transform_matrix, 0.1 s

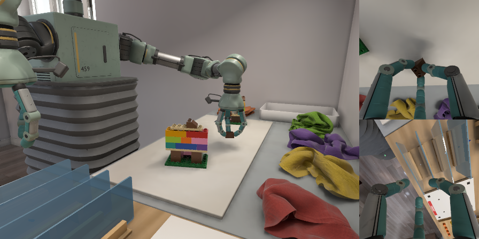R 322 -400 190, 0 0 -100, 57 -82 0, 47, tips 0 -32 147, 28 16 147, -27 16 146. L 544 211 63, -1 0 -100, -46 89 0, 24, tips 0 15 143, 21 -7 145, -21 -7 145. Base. Camera 758 -608 317, -45 86 -24, 89 46 0
right matrix: 0.818 0.575 -0.002 0.322 0.575 -0.818 0.002 -0.400 -0.001 -0.003 -1.000 0.190; gripper: 0.047; thumb: 0.000 -0.032 0.147; index: 0.028 0.016 0.147; middle: -0.027 0.016 0.146
left matrix: -0.886 -0.463 -0.006 0.544 -0.463 0.886 0.002 0.211 0.004 0.005 -1.000 0.063; gripper: 0.024; thumb: 0.000 0.015 0.143; index: 0.021 -0.007 0.145; middle: -0.021 -0.007 0.145
base: 0.000 0.000 0.000

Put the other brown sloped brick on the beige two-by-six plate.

right middle: -0.027 0.016 0.147
left matrix: -0.999 -0.046 -0.011 0.535 -0.045 0.999 -0.005 0.192 0.011 -0.005 -1.000 0.079; gripper: 0.009; thumb: 0.000 0.014 0.143; index: 0.004 -0.004 0.138; middle: -0.003 -0.004 0.138
